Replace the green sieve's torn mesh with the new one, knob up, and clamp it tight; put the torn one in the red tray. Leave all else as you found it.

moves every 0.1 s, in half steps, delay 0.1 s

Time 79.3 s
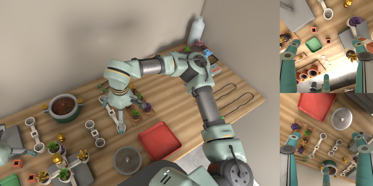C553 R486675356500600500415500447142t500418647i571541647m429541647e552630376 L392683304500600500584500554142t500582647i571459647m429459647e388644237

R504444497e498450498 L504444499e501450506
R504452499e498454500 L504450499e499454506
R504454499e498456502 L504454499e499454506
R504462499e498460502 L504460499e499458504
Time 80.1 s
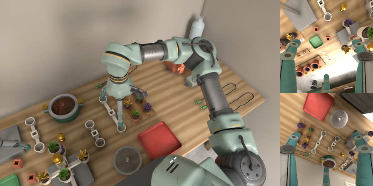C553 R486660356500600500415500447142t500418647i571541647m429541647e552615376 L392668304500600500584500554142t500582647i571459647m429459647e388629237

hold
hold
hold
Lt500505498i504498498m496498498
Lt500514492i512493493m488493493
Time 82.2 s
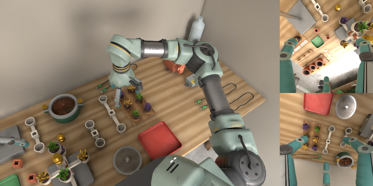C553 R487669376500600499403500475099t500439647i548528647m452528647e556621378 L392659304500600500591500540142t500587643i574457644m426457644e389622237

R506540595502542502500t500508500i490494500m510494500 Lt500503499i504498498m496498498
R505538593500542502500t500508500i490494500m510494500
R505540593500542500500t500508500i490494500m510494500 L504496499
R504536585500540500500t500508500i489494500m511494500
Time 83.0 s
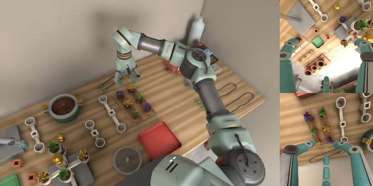C553 R488682406500600500402500520048t500461647i525514647m475514647e553629379 L392659304500600500593500538142t500589642i576456643m424456643e389622237

R504502507t500512500
R502498500500502500500t500510497i485491494m515491494
Rt500503500i499500500m501500500
Rt500507497i491495496m509495496
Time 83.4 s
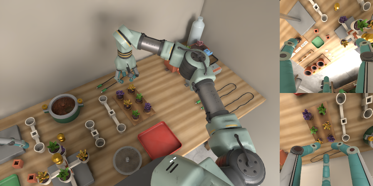C553 R488683407499600500403500523027t500475646i517509645m483509645e553630378 L392659304500600500593500538142t500589642i576456643m424456643e389622237

R504498499t500500501i506504502m494504502
Rt500500501
R506496499 L506496499
L506494499
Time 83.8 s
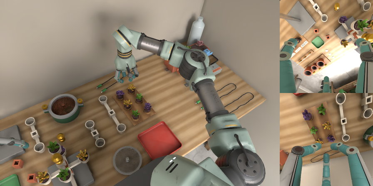C553 R488683407500600500403500524030t500475646i520511646m480511646e552630378 L392659304500600500593500538142t500589642i576456643m424456643e389622237

hold
hold
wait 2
B499501494
B497502483
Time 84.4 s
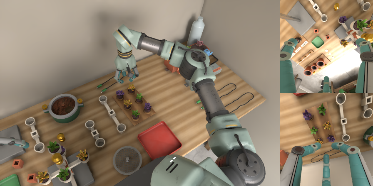C553 R488682407500600500403500524033t500475647i521512646m479512646e553630378 L392658304500600500593500538142t500589642i576456643m424456643e389622237

R505496497 B494504469
L505496497 B491506456
B489507445
B488508435
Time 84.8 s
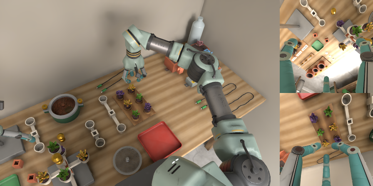C553 R500683408500600500405500531033t500475647i521512646m479512646e563630374 L396659312500600500595500530142t500589642i576456643m424456643e388622245

B487510427
B486511421
L502498500 B485511419
B485511419
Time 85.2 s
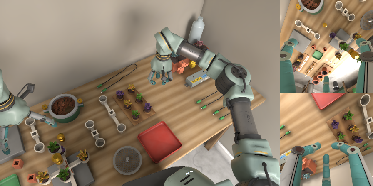C553 R531682404499600500413500549033t500475647i521512646m479512646e586630358 L411658331500600500599500511142t500589642i576456643m424456643e389622267

B485511421
B486510425
B487509433
B489508442
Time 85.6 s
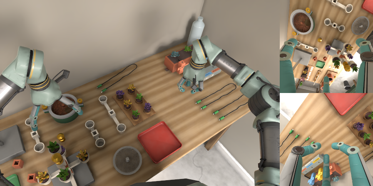C553 R564682392499600500426499567033t500475647i521512646m479512646e607630336 L430658348500600500599500489142t500589642i576456643m424456643e395622291

B491506453
B494504465
B496502479
hold
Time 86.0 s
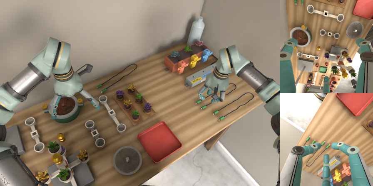C553 R583682381499600500436499577033t500475647i521512646m479512646e618630320 L445658356500600500597500475142t500589642i576456643m424456643e402622305

hold
R502498498
hold
hold
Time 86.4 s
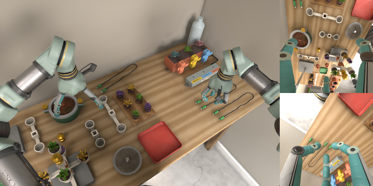C553 R585682380499600500437500578033t500475647i521512646m479512646e619630318 L446658357500600500596500473142t500589642i576456643m424456643e403622306

hold
L493506504
L482518514
L463538530
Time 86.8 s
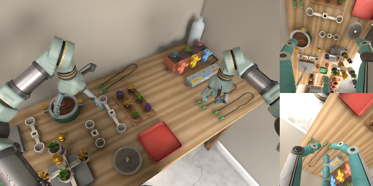C553 R585682380500600500437500578033t500475647i521512646m479512646e619630318 L446659357500600500596500473142t500589642i576456643m424456643e403622306

L448552544
L434568555500502500500
L427574560
L423578563
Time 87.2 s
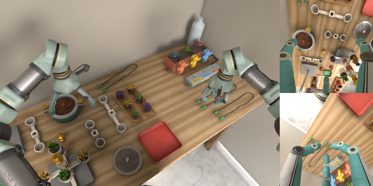C553 R585682380500600500437500578033t500475647i521512646m479512646e619630318 L436669366500600500596500473142t500589642i576456643m424456643e402626306

L424578565
L424580565
L424580565
L427574560502502502500
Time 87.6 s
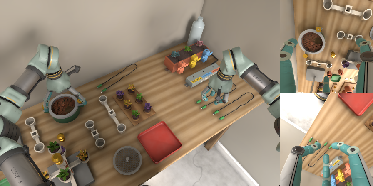C553 R585682380500600500437500578033t500475647i521512646m479512646e619630318 L423683378501600499596499473142t500589642i576456643m424456643e404632309

L434566555
L449550541
L467534527
L482516514
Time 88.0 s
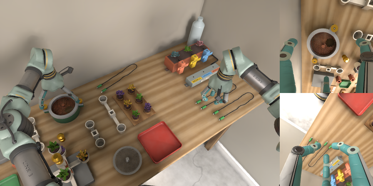C553 R585682380500600500437500578033t500475647i521512646m479512646e619630318 L411695387501600500596499472142t500589642i576456643m424456643e410637316

hold
hold
hold
hold
hold
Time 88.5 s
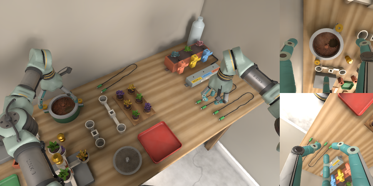C553 R585682380500600500437500578033t500475647i521512646m479512646e619630318 L410697389500600500596500472142t500589642i576456643m424456643e413638317

hold
hold
L503496495
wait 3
L503506495500502500500
L504516497
L504526497498504500500
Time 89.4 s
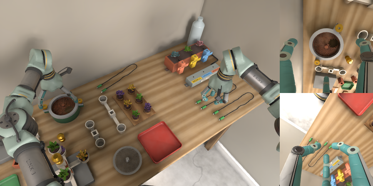C553 R585682380500600500437500578033t500475647i521512646m479512646e619630318 L410697389500600500596500471142t500589642i576456643m424456643e412638317

L504528497500504500500
L503530495500506500500
L501528496
L501530496500504500500
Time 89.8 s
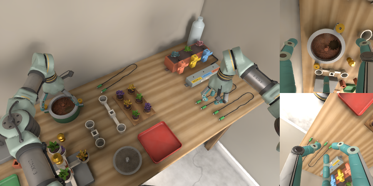C553 R585682380500600500437500578033t500475647i521512646m479512646e619630318 L410703389500600500595500469142t500589642i576456643m424456643e413641318

L503528495500504500500
L504528497500504500500
L503528495500504500500
L504528497
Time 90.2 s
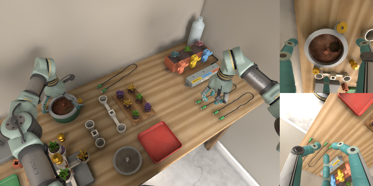C553 R585682380500600500437500578033t500475647i521512646m479512646e619630318 L410709389500600499594500466142t500589642i576456643m424456643e414644318

L503530495
L503528495
L501524496
L501514496
